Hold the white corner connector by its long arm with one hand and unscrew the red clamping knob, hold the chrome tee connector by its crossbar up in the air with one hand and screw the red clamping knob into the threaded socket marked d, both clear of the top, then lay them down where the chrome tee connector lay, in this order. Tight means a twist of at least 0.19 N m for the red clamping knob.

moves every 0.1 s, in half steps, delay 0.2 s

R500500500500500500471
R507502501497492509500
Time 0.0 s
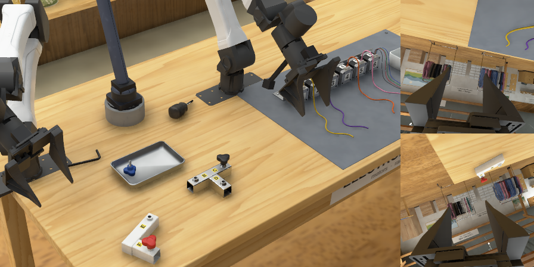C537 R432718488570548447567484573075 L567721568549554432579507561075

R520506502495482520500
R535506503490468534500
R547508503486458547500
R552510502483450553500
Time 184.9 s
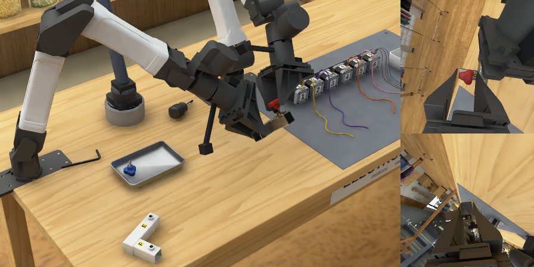C537 R536724546580559512442571540025 L542708552513562423441567545040

L492508506559582448500
L496508507566590444500
L497508509566592444497
L500508508566590444500
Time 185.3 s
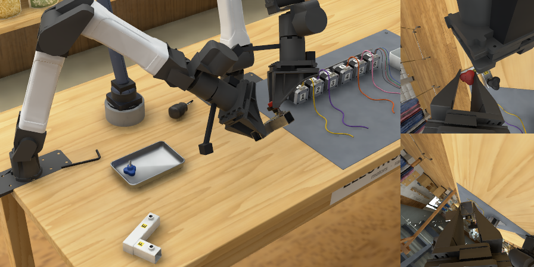C537 R536725546580559512442571540025 L541709552504583444493556583028

L502506510559582448500
L503504506545562460500
L503502503529540475513
L500500500503504497500
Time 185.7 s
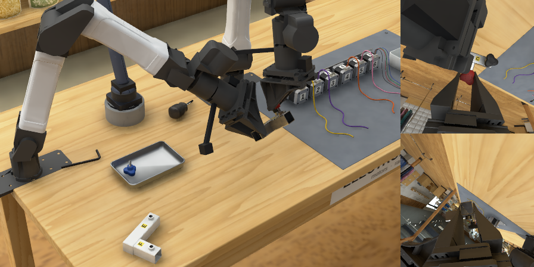C537 R536725546580559512442571540025 L541711554515596478556510583027

L499498499477470519500
L496496496455438540500
L497494494441420552500
L498492493433410558500
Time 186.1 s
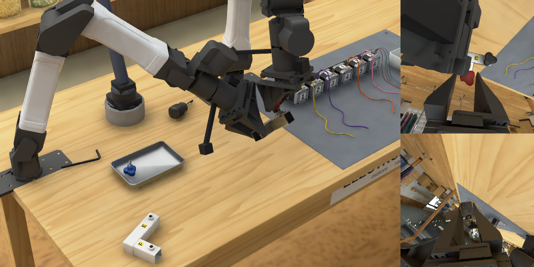C537 R536725546580559512442571540025 L541711554514596476551514585040

L500492494433410558500
L501492496437414556500
L503494500442422553500
L503498500456442541500
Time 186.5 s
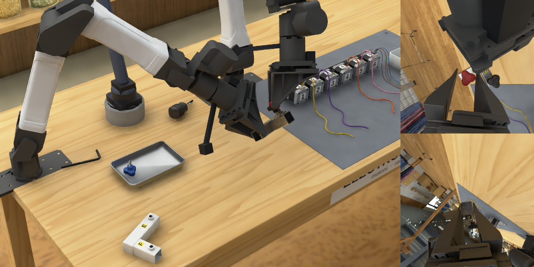C537 R536725546580559512442571540025 L541709552504579439482560578040

L503500500474464525485
L503502500500500500500
L499502501523532478500
L493504502545564460500
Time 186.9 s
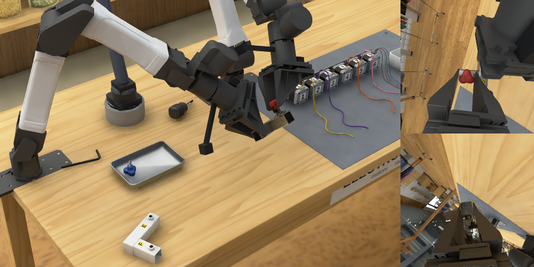C537 R536724546580559512442571540025 L542708552511564424444567548029

L496506504559582448500
L497506506564592443496
L499506507564592443500
L500504506562588445500
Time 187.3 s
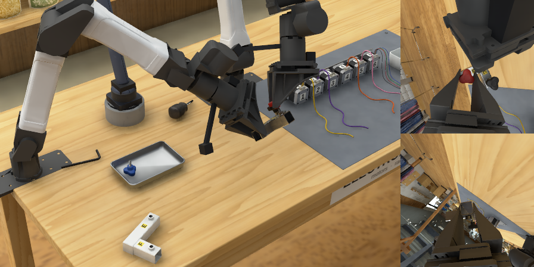C537 R536724546580559512442571540025 L541710553503584445493555583029

L502502504558582447500
L503500503544564459500
L503500500527540476511
L500498497500504500500
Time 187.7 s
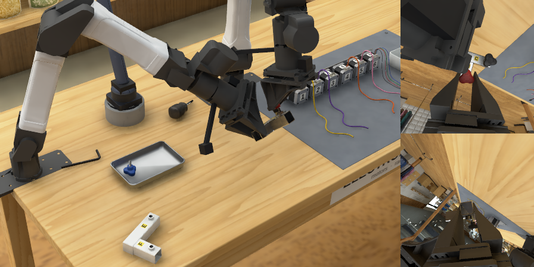C537 R536724546580559512442571540025 L541711554516597479556508582028

L497496494474468522500
L496496493452438540500
L498496493441418552500
L498494493436410557500
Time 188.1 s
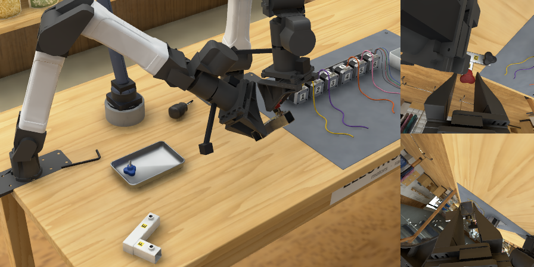C537 R536724546580559512442571540025 L541710554513596476551514585039

L500492494433410558500
L501494496434414556500
L501496499442422553500
L501498499456440541500
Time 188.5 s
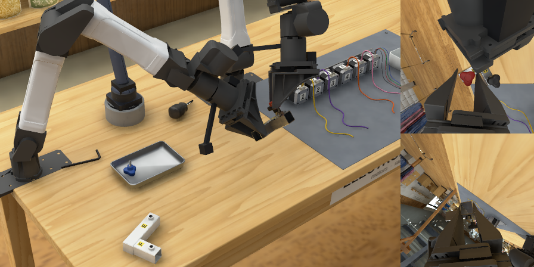C537 R536724546580559512442571540025 L541709552504580440482560578039

L501498501473462526485
L504500501499498501500
L500504500523532478500
L496506502547564459500
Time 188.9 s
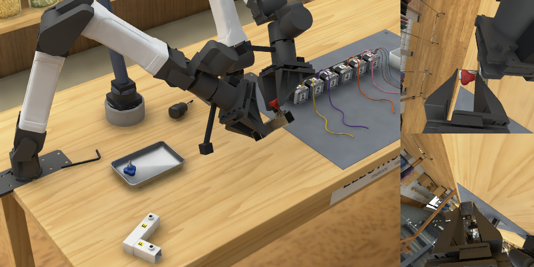C537 R536724546580559512442571540025 L542708552511564424443567548029

L496506504559580448500
L497506506566590441500
L500506506566592441500
L500504506563588444500
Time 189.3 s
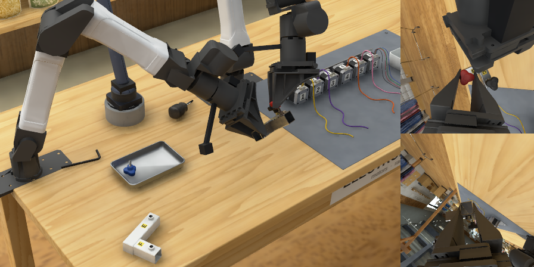C537 R536724546580559512442571540025 L541710552503584445492555583028

L502502504558582450500
L500502503544564462500
L500500500527542476512
L497498497500504500500
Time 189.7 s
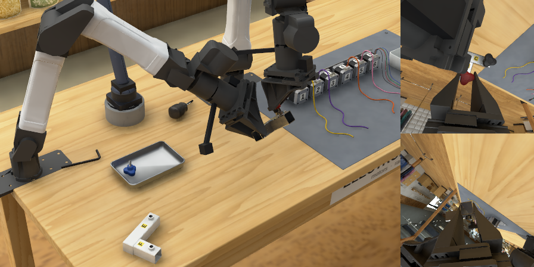C537 R536724546580559512442571540025 L541711554516597479556509583028

L494496495474470522500
L493496493453438541500
L496494493441420552500
L498494493436410557500
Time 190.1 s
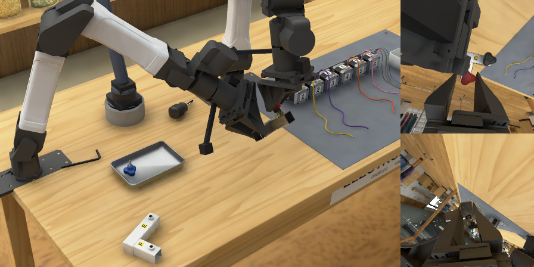C537 R536724546580559512442571540025 L541711554513596476551514585040

L500492494431408559500
L501494496436414557500
L503494500441422552500
L503496500458440540500
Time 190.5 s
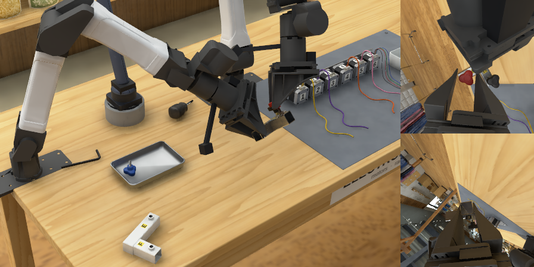C537 R536724546580559512442571540025 L541709552504580440482560578040

L501498501473462526485
L501502501499498501500
L497506503523534478500
L492508503547566459500
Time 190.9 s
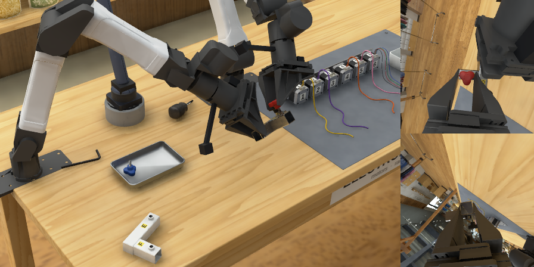C537 R536724546580559512442571540025 L542708552511563423443567547029

L492510506560584447500
L496508507567590442500
L497508509567592442500
L500506508565588445500
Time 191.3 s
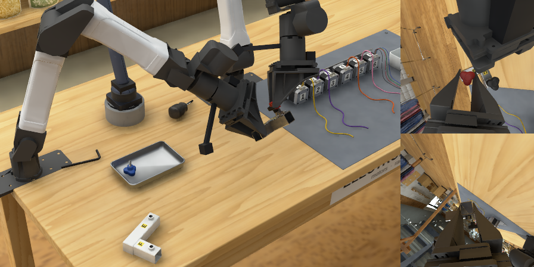C537 R536724546580559512442571540025 L541709552503583444493556583028

L502506507559580448500
L503504506545562460500
L503502503530542473512
L501500499515522487500
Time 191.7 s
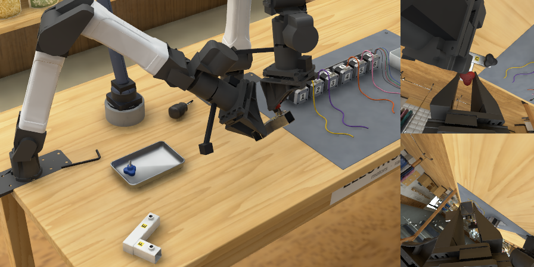C537 R536724546580559512442571540025 L541711554516596479556509582028

L501500499
L500500497500502500500
hold
L499500499
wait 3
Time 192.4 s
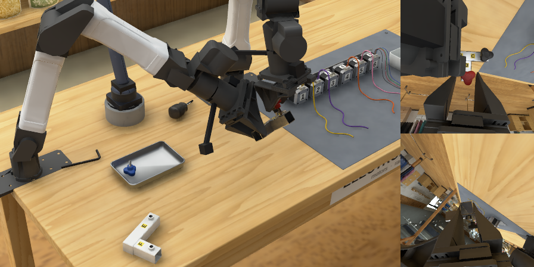C537 R536724546580559512442571540025 L541711554521597485567497574040

L499500499486482512500
L500498497470460527500
L499496499453436541500
L498494496441418552500
L498492496434410559500
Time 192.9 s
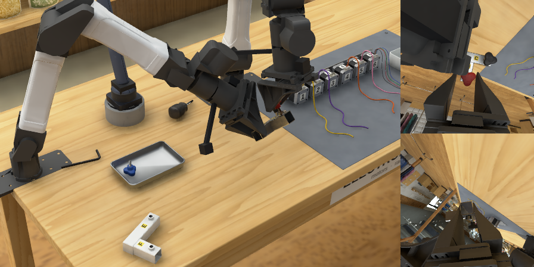C537 R536724546580559512442571540025 L541711554513596476551514585040

L500490494433410560500
L501492496436412557500
L501494499444420552500
L501498499456440538500
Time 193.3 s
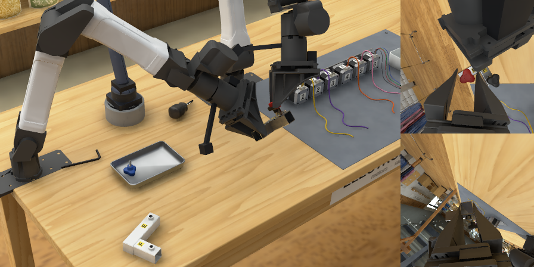C537 R536724546580559512442571540025 L542709552504580439482560578040

L500500500473464524485
L501504501499498501500
L497504500525534479500
L492508500548564460500
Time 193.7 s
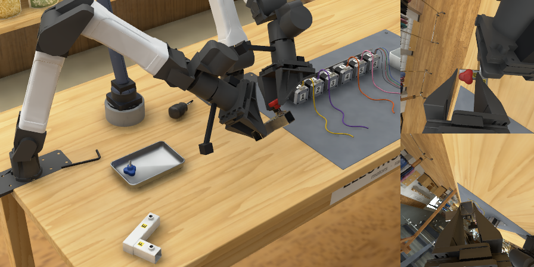C537 R536724546580559512442571540025 L542708552512563424444568547030

L492508503560584450500
L493508507566590444497
L497508509567592442500
L499508510565588445500
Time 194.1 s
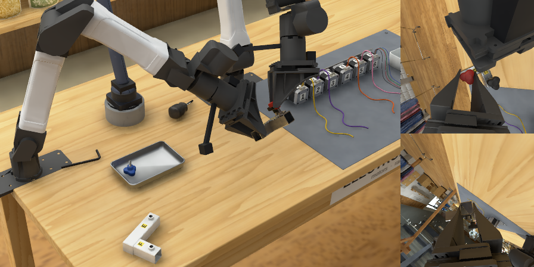C537 R536724546580559512442571540025 L541709552503583445493555583028

L502506510560582450500
L503504508547564459500
L503502506529540475512
L500500503503504500500
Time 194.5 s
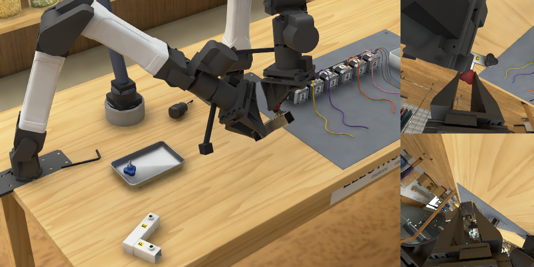C537 R536724546580559512442571540025 L541711554515596479556509583028

L499500499477470522500
L497498494455438540500
L497494494442420550500
L498490496434410556500
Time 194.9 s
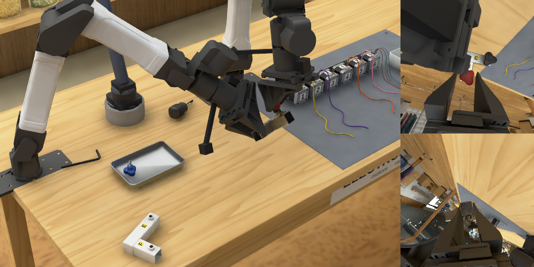C537 R536724546580559512442571540025 L541711554513596476551515585040

L500490494433410558500
L501494496436414557500
L503496497441422552500
L501498499455438540500
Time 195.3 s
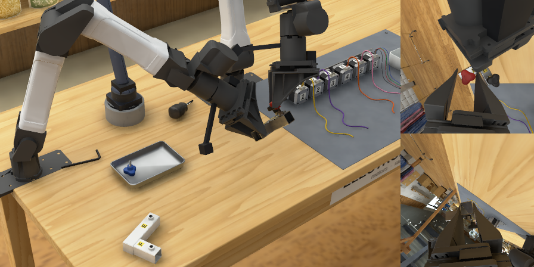C537 R536724546580559512442571540025 L541709552504580440482560578040

L500498500474462525485
L500500500499498501500
R524448506 L496504502523534478500
L493506502545566460500
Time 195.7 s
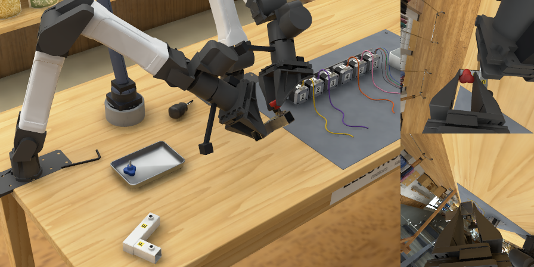C537 R536724546580559512442571540025 L542708552512564424443567548029

L492508503559584448496
L497508506566592444500
L499508507567592442500
L502506507565588445500
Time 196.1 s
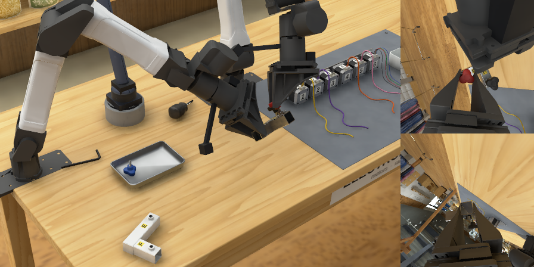C537 R536724546580559512442571540025 L541710552504583445493555583028

L503506506559582448500
L503504503544562462500
L501502501529540475512
L500500500501504499500
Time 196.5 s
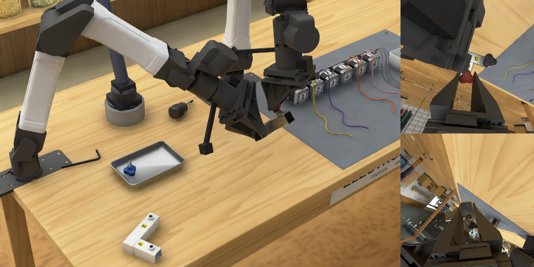C537 R536724546580559512442571540025 L541711554515597479556509582028

L498498496475468521500
L496496493452438540500
L497494492440420550500
L500492494434412556500
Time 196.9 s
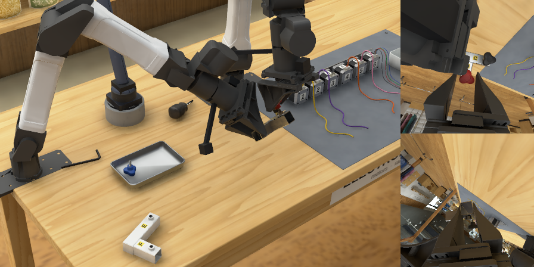C537 R536724546580559512442571540025 L541711554513596476551514585040

L500490494433408560500
L500492497436414557500
L501494499444422552500
L501498499456438541500
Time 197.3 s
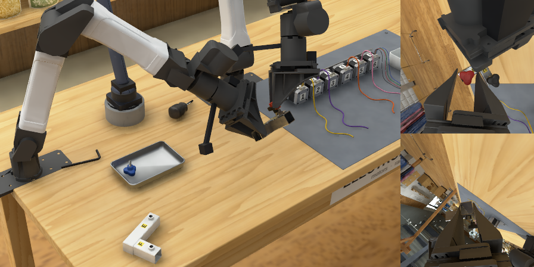C537 R536724546580559512442571540025 L541709552504580440482560578040

L500498500473462526485
L501502501499498501500
L497504500523534478500
L494506500545566457500
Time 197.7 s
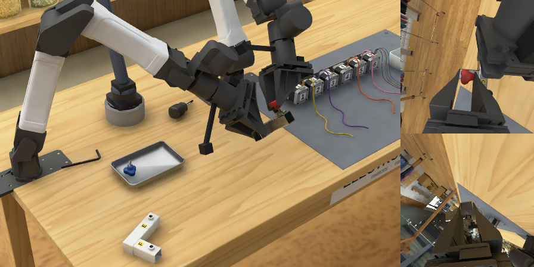C537 R536724546580559512442571540025 L542708552511564424443567548028

L494506503559584448500
L497506506564590443497
L499506507566592441500
L500504506563590444497
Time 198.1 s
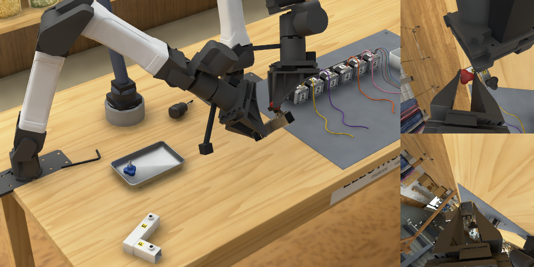C537 R536724546580559512442571540025 L541709552503583445492555583028

L502504507560584450497
L502504504545566460500
L501504501529542475512
L499502499501504499500
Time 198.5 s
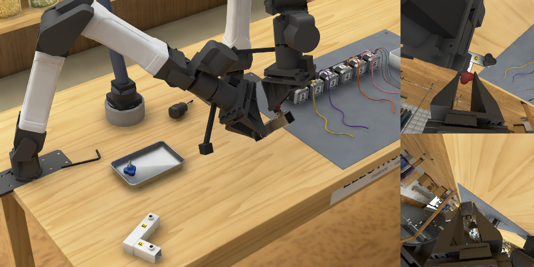C537 R536724546580559512442571540025 L541710554515597479556509583028

L496502496477468522500
L494498495453438541500
L497494494440420553500
L500490494434412556500
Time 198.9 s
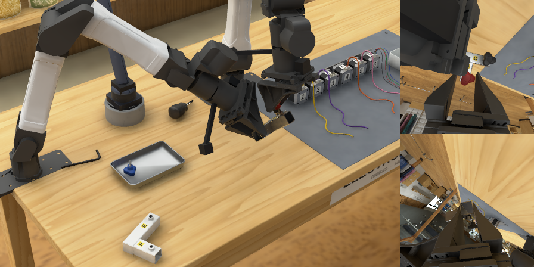C537 R536724546580559512442571540025 L541711554513596476551514585040

L498492493434412556500
L500494494437414556500
L501496499442422553500
L503496500456440541500
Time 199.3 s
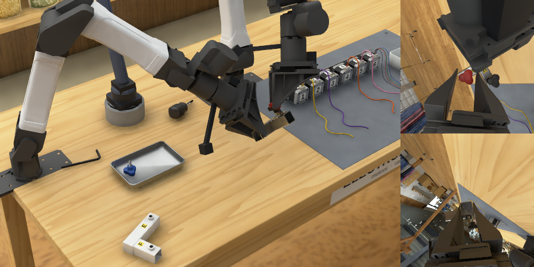C537 R536724546580559512442571540025 L541709552504580440482560578040

L501498501470460527500
L504500501485478513500
hold
L500502500499498501500
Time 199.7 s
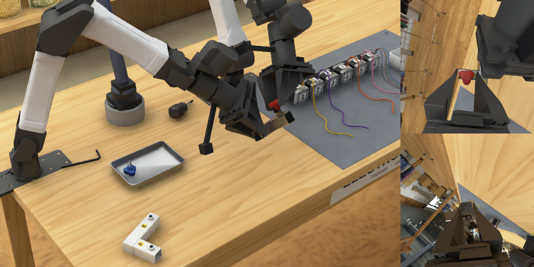C537 R536724546580559512442571540025 L542708552512562423442567545040

hold
hold
L496502499515520487485
L494502500532544472500
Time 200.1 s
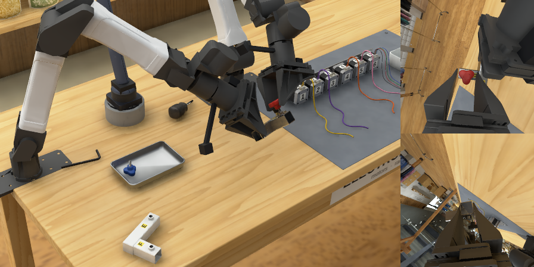C537 R536724546580559512442571540025 L542709552513562422440567543040

L492504500549568459500
L492506503559582451500
L495506506565590445500
L499506507567592442496
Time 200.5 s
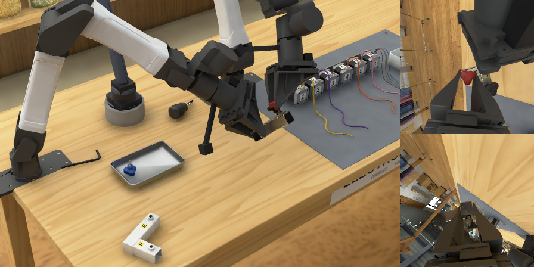C537 R535725546580559512442570540025 L542709552505577436475563574028

L500506508565588445500
L502504507560580450500
L503502506547562462500
L503500503529540475512
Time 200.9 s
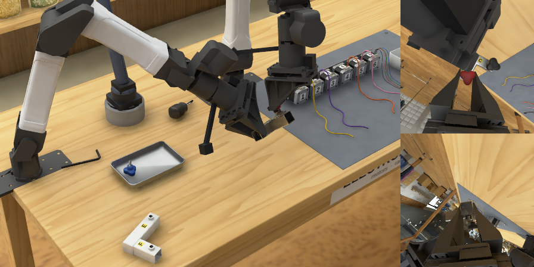C537 R536724546580559512442571540025 L541711553511595472544521587028

L500500497501504499500
L500498494475468521500
L497496494455438540500
L498494496441418552500
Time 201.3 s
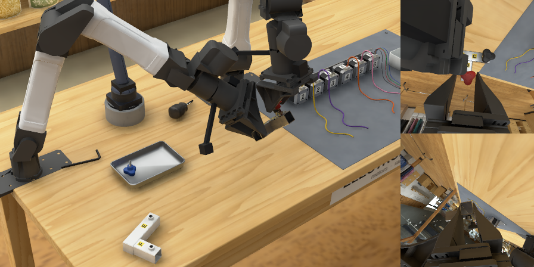C537 R536724546580559512442571540025 L542711553517597482560505580040

L498492496433410558500
L497492494433410558500
L497492497437414556500
L501494499442420553500
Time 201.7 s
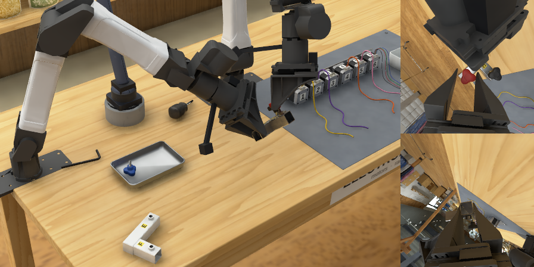C537 R536724546580559512442571540025 L542710552504586449501551586040

L501498501455440540500
L501500501471462525485
L501500501499498501500
L499504501526534478500
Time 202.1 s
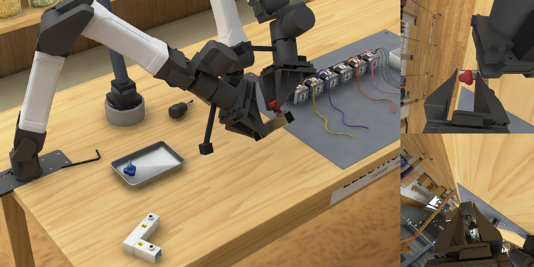C537 R536724546580559512442571540025 L542708552511565424446568550039

L493506502548564460500
L494508503560582450500
L497508506566590444497
L500508506566592441500
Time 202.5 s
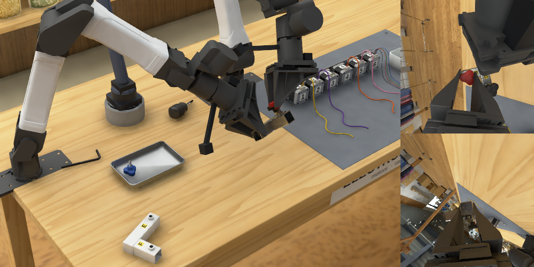C537 R536724546580559512442571540025 L541709552504577436475563574028

L504506507563588444497
L507506507559580448497
L507504504544564459500
L507502501529542472512
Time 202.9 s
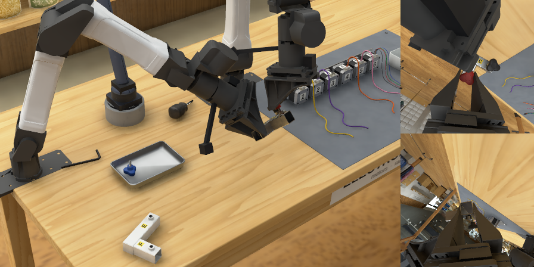C537 R536724546580559512442571540025 L541711553510596472544521587028

L504500498501504496500
L501498496475468521500
L496496493453438538500
L496494493441420552500
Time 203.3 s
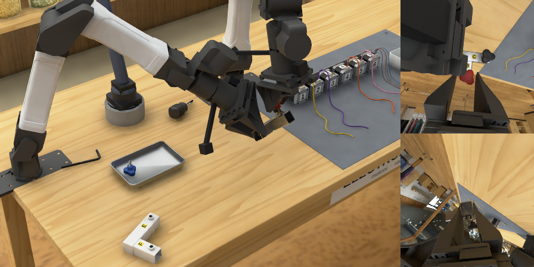C537 R536724546580559512442571540025 L542711554517597481560505580040

L497492494433410558500
L500492494434408559500
L498492496437412556500
L501494499444422552500
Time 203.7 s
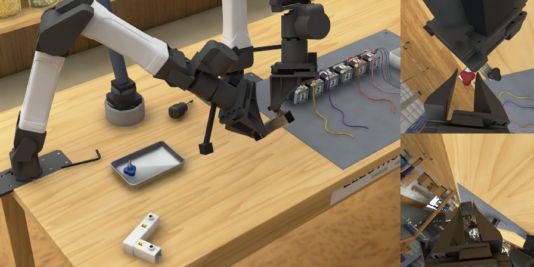C537 R536724546580559512442571540025 L541710552504585448500552586040

L501496501455440540500
L501500501471464525485
L501502501500500500500
L499504501526534478500
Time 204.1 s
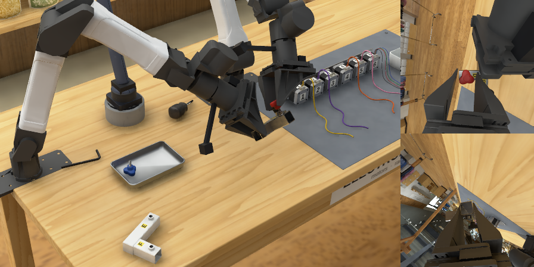C537 R536724546580559512442571540025 L541708552511565424446567550040

L494506503547564459500
L494506503558582450500
L500506506564590443496
L502506507564590443500
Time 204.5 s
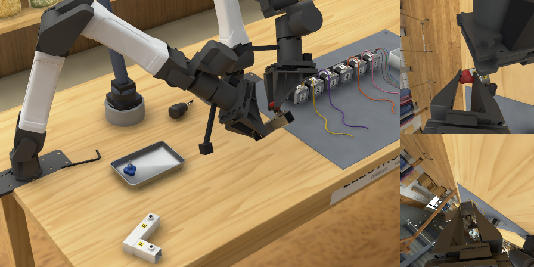C537 R536724546580559512442571540025 L541709552504577437475562574028

L504506507562586445500
L506504505558580450500
L507504501544562459500
L506502500527540474512
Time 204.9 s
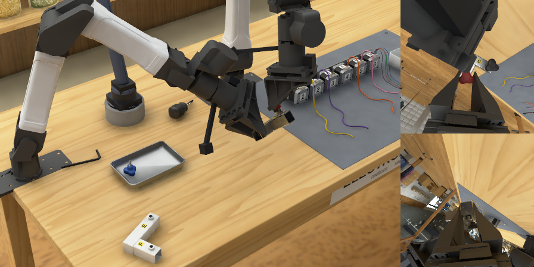C537 R536724546580559512442571540025 L541711554510596472544521587028

L503500494500504497500
L500498492475468521500
L498498490455438540500
L498494493441418552500
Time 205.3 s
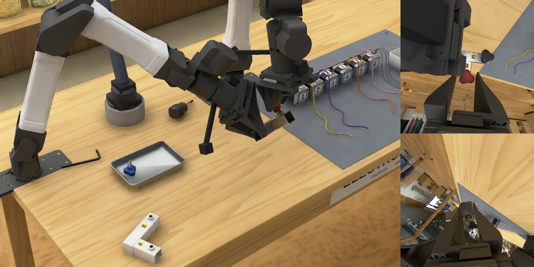C537 R536724546580559512442571540025 L542711554517597481560505580040

L500492494433410558500
L498490496433408558500
L500492494437414556500
L503494497441422552500
